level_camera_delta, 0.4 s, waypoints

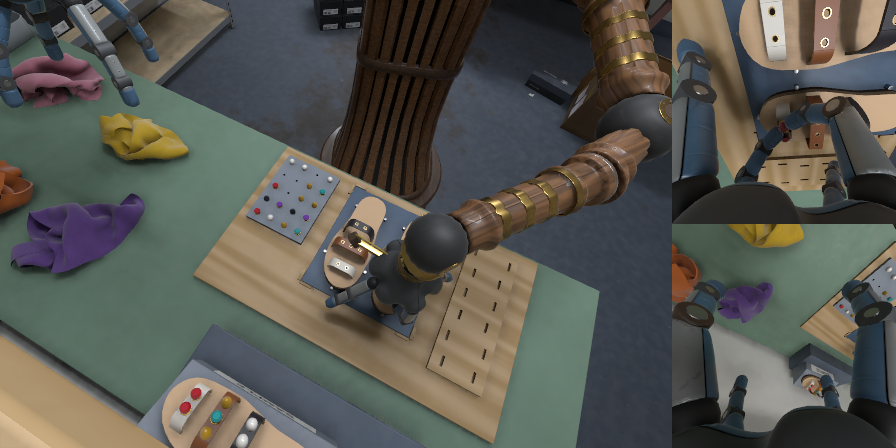R -380 392 442, -3 96 -28, 80 -14 -58, 195, tips 0 -110 179, 109 0 179, 0 109 179, -109 0 179. L 156 675 157, 0 100 0, -22 -1 98, 11, tips 0 15 162, 131 0 170, 0 -15 163, -131 0 170. Camera 743, 5 91 42, 100 -6 0

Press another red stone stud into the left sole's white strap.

R500500500500499499500t500500500m500500500 L501506500500500500496t500498499i506500495m500502498r494500495
